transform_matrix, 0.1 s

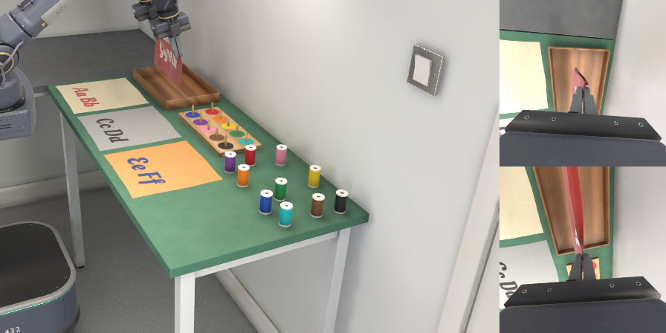R 637 -72 957, 25 -1 -97, 97 -4 25, 2. L 646 127 959, 25 -1 -97, 97 -4 25, 2. Base. Camera -124 -1863 1617, 45 75 -48, 88 -48 6
right matrix: 0.038 0.969 0.246 0.637 0.999 -0.038 -0.006 -0.072 0.004 0.246 -0.969 0.957; gripper: 0.002
left matrix: 0.038 0.967 0.251 0.646 0.999 -0.038 -0.006 0.127 0.004 0.251 -0.968 0.959; gripper: 0.002
base: 0.000 0.000 0.000

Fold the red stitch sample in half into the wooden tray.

right matrix: 0.021 0.938 0.345 0.676 1.000 -0.020 -0.005 -0.067 0.002 0.345 -0.939 0.960
left matrix: 0.021 0.937 0.350 0.682 1.000 -0.020 -0.005 0.133 0.002 0.350 -0.937 0.961; gripper: 0.003
